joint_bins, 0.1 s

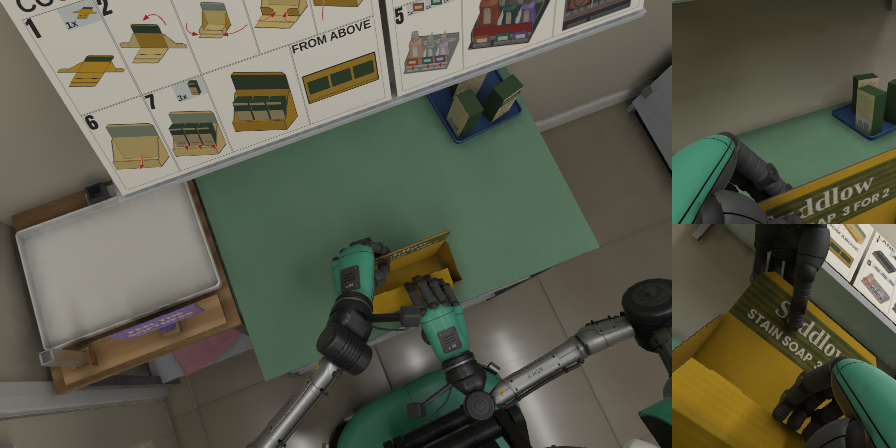R joints 45 33 -100 120 -49 -96 97, 402 -27 63, 73 -4 -68, 68 -2 73, 42, tips 15 15 124, 21 71 125, 4 72 125, -12 69 122, -27 72 109. L joints 50 48 -58 124 35 -53 73, 474 10 163, 8 -54 -84, -98 13 -17, 0, tips 16 -41 124, 21 -53 125, 5 -51 124, -13 -49 121, -28 -50 109. Torso joints 270. Base. Camera 327 168 1134, 24 -11 -97, -42 -91 0

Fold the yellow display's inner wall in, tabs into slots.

128 129 134 132 141 130 124 65 128 128 128 128 128 128 128 128 128 128 127 128 128 127 128 128 128 128 128 128 128 128 0 128 128 128 128 128 128 128 128 128 128 128 128 128 128 128 128 128 128 128
